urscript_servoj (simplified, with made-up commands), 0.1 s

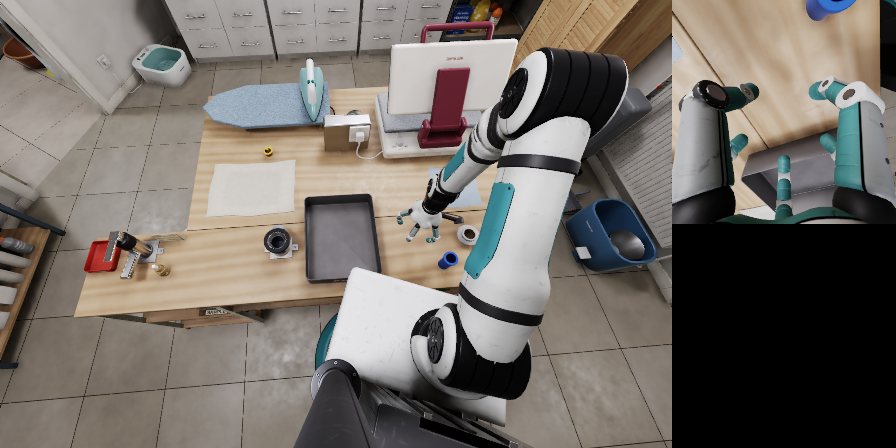R joints -5 46 123 3 11 -121, 458 40 128, 0 1 -100, -55 83 1, 101, tips 0 -58 146, 55 -18 146, 34 47 146, -34 48 146, -55 -18 146. Torso joints 885. Base. Head 17 65. Camera 0 205 1008, 40 12 -91, 29 -96 0
servoj([-0.0931, 0.8039, 2.1390, 0.0470, 0.1999, -2.1114])
rq_move(93)
set_thumb([0.000, -0.058, 0.146])
set_index([0.055, -0.018, 0.146])
set_middle([0.034, 0.047, 0.146])
set_ring([-0.034, 0.048, 0.146])
set_little([-0.055, -0.018, 0.146])
set_torso([0.885])
set_base([0.000, 0.000, 0.0000])
set_head([0.2899, 1.1405])

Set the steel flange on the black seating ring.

servoj([0.0272, 0.8194, 2.0867, -0.0018, 0.2360, -2.2538])
set_thumb([0.000, -0.059, 0.146])
set_index([0.056, -0.019, 0.146])
set_middle([0.035, 0.048, 0.146])
set_ring([-0.035, 0.048, 0.146])
set_little([-0.056, -0.018, 0.146])
